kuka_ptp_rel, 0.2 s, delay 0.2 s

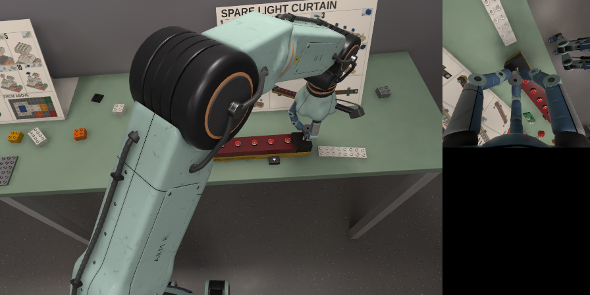R joints 43 32 83 7 58 -164, 399 -386 99, 0 0 -100, -46 89 0, 19, tips 0 -19 146, 14 9 146, -16 9 146. Torso joints 253. Base. Camera -29 -196 722, 53 5 -85, -3 -100 -7

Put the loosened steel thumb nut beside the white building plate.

PTP_REL {A1 2.68, A2 2.65, A3 -4.86, A4 0.15, A5 2.42, A6 6.65}
GRIP(4.3)
SET_thumb({thumb_x 0.0, thumb_y 0.9, thumb_z 0.1})
